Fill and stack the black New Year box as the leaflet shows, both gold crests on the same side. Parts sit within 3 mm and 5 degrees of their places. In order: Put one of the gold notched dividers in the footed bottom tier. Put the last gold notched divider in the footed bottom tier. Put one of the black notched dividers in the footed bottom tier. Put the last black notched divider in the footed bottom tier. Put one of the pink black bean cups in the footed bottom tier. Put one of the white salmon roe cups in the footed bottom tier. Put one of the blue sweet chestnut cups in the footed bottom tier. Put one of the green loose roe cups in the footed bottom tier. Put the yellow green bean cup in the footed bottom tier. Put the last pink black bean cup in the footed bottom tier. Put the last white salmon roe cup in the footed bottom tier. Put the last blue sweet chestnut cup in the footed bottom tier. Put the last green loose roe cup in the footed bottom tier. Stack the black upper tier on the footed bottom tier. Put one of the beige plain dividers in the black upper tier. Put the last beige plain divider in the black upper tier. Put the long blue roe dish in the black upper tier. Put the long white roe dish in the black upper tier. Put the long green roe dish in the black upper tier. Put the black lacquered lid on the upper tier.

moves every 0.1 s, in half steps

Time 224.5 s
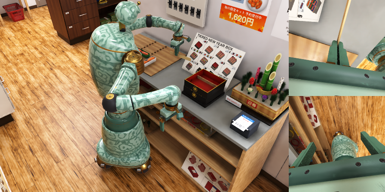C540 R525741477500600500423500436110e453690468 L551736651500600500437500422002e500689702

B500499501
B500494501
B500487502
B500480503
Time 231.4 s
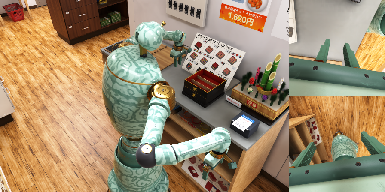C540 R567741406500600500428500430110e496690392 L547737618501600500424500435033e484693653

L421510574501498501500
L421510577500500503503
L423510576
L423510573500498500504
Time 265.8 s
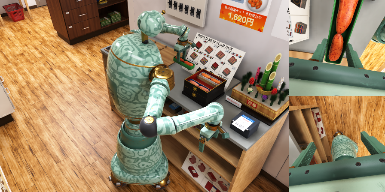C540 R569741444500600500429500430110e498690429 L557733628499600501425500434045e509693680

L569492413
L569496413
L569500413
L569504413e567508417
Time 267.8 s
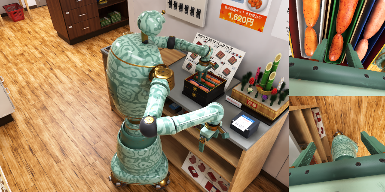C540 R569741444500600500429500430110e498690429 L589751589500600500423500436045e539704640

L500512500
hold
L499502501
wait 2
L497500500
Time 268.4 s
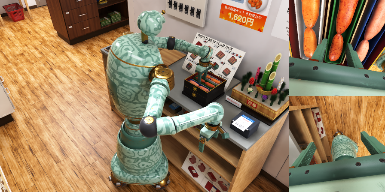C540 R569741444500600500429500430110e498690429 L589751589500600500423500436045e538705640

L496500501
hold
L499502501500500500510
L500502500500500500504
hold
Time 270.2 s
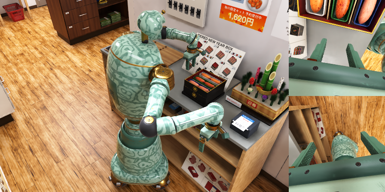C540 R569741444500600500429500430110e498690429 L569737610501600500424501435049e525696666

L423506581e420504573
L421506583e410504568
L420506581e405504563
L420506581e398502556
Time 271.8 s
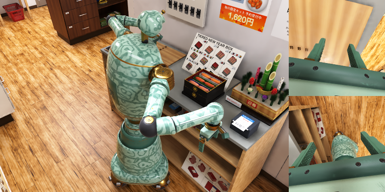C540 R569741444500600500429500430110e498690429 L503742680500600500425500434055e431677683

L426506581e444466460
L427504580e449478463
L427504580e461484468
L424506580e468488473
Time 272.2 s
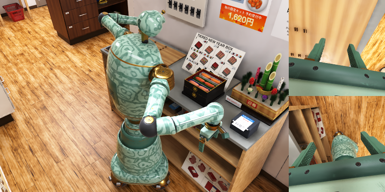C540 R569741444500600500429500430110e498690429 L486743698500600500425500433055e420671675

L426506578500500500503e476494479
L426506581e480498483
L426504581e487504490
L426504581501498501500
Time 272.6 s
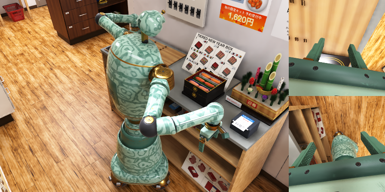C540 R569741444500600500429500430110e498690429 L470745716501600499426500433058e415671671

L427506580
L427506580
L427506583
L427506583503500500500
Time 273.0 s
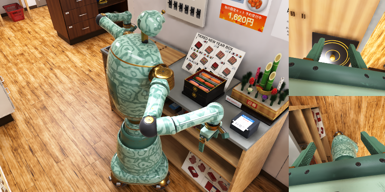C540 R569741444500600500429500430110e498690429 L455746731500600499426500433058e417673673

L427506583
L428506581
L430504580
L443504567501498501500
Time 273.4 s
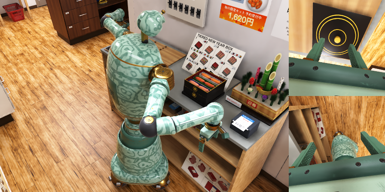C540 R569741444500600500429500430110e498690429 L437747750501600499426500432058e426679680

L458504549
L481502527
L497500508
L501500501
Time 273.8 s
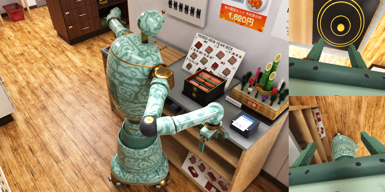C540 R569741444500600500429500430110e498690429 L431747757501600499427500432058e434684685

hold
L503504500501500501495
L506520494
L507540485500500500487
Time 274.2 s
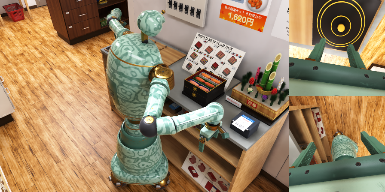C540 R569741444500600500429500430110e498690429 L432749756500600500427500432053e433683685

L507560476
L510574473
L506572480500498500500
L503560492
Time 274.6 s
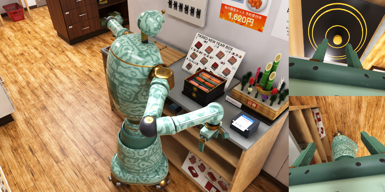C540 R569741444500600500429500430110e498690429 L434762752500600500427500432043e431684684

L500542497
L500528500
L500514500
hold
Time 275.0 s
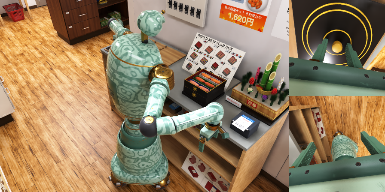C540 R569741444500600500429500430110e498690429 L434771752500600500427500431043e434687685

hold
L500498500500500500469
hold
hold
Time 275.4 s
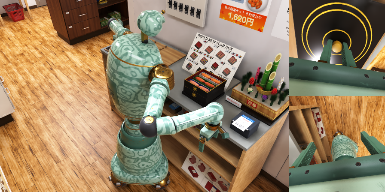C540 R569741444500600500429500430110e498690429 L434771751500600500427500431023e434687685

hold
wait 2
L503474497
L510448490
L527436471e445464470
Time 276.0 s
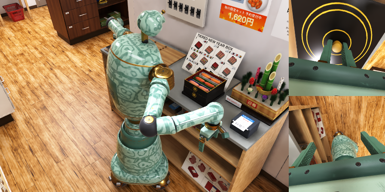C540 R569741444500600500429500430110e498690429 L435766751499600500427500431023e431684683

L550438448e441462465
L567454434499502499500e451464464
L576472426e465472473
L579482423
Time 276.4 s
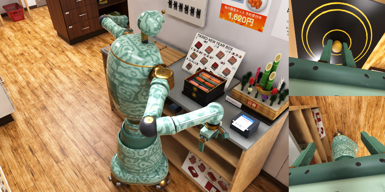C540 R569741444500600500429500430110e498690429 L448756738499600501427500432023e420676676

L577482424
L579482423
L579484423499502499500
L579484420
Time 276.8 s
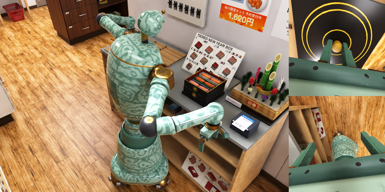C540 R569741444500600500429500430110e498690429 L464753722500600501426501432023e417671673

L579484420
L574482422497502500500e513502510
L573484420e517508514
L573484420e520510517
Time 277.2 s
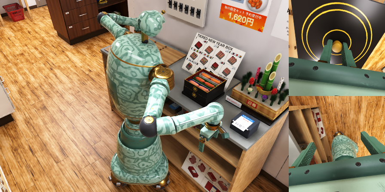C540 R569741444500600500429500430110e498690429 L479750708499600501426500433023e419670675

L573484417
L572482416
L569484416497502500500
L567484414
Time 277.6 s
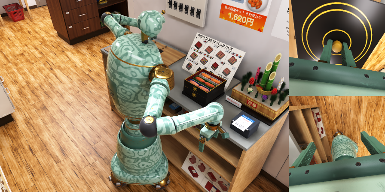C540 R569741444500600500429500430110e498690429 L496746688500600501426500433023e426674680

L567484414
L565484414
L563484413500502500500
L563482413
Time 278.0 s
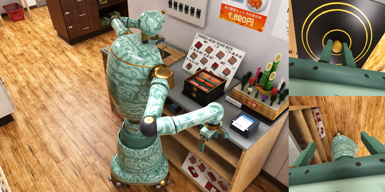C540 R569741444500600500429500430110e498690429 L509743671500600501425500433023e441685688

L560484413e607560524
L560484410
L556484411
L556484409
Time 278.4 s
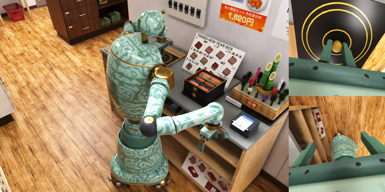C540 R569741444500600500429500430110e498690429 L522740652500600501425500434023e466696692

L556482409499502499500
L553482409
L553484409
L555484410
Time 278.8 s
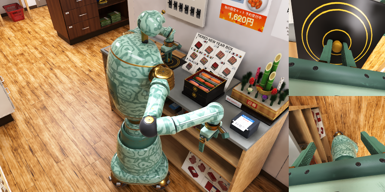C540 R569741444500600500429500430110e498690429 L534737632500600501424500435023e494697687

L553484409499502501500e612490446
L555484407e607490437
L555484407499500499500e595488432
L553484409e586486427
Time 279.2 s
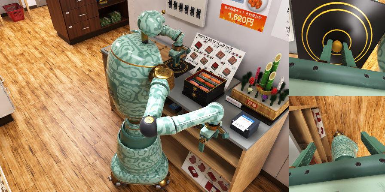C540 R569741444500600500429500430110e498690429 L546734612499600501424500435023e518693673

L552484413499500499500e574486427
L545486428
L532488447
L516492473
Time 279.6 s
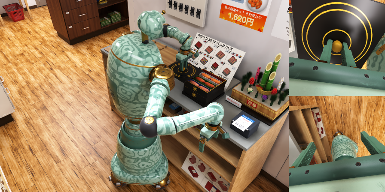C540 R569741443500600500429500430110e498690429 L557731593499600501424500435023e531690659

hold
hold
hold
L500498500
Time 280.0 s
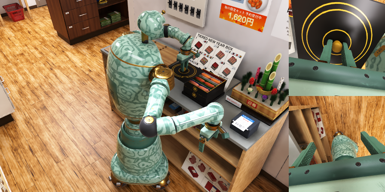C540 R569741444500600500429500430110e498690429 L558731592500600500424500435023e532690658

hold
hold
L500498503
hold
L500498500
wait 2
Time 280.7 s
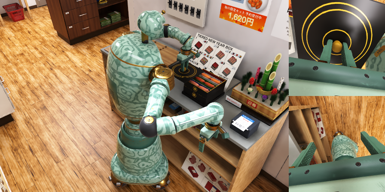C540 R569741444500600500429500430110e498690429 L558731593500600500424500435023e532690658

L520502495
L544508488
L568512481
L584514477e526528447
